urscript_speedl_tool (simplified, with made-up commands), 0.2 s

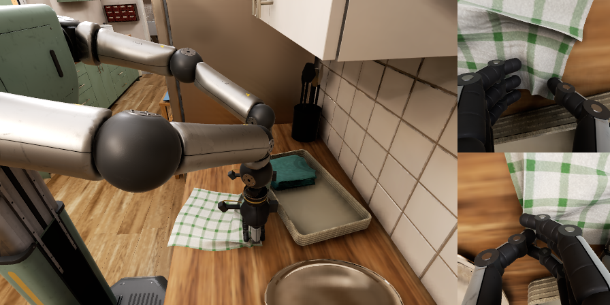R 48 584 452, 0 100 1, -1 -1 100, 0, tips 0 -7 144, 23 -7 143, 0 8 149, -23 -5 144. L 73 596 598, -1 100 1, 13 -1 99, 33, tips 0 26 145, 23 -24 146, 0 -24 146, -23 -24 146. Base. Camera 1524, -2 55 84, 100 4 0

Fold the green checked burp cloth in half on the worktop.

right: speedl(in_tool([0.000, 0.000, 0.000, 0.00, 0.00, 0.00]), a=5)
right: rq_move(255)
right: set_thumb([0.000, 0.000, 0.000])
right: set_index([0.000, 0.000, 0.000])
right: set_middle([0.000, 0.000, 0.000])
right: set_ring([0.000, 0.000, 0.000])
left: speedl(in_tool([-0.002, -0.009, -0.005, 0.00, 0.00, 0.00]), a=5)
left: rq_move(205)
left: set_thumb([0.000, -0.015, 0.000])
left: set_index([0.000, 0.008, 0.000])
left: set_middle([0.000, 0.009, -0.001])
left: set_ring([0.000, 0.016, 0.000])
set_base([0.000, 0.000, 0.00])
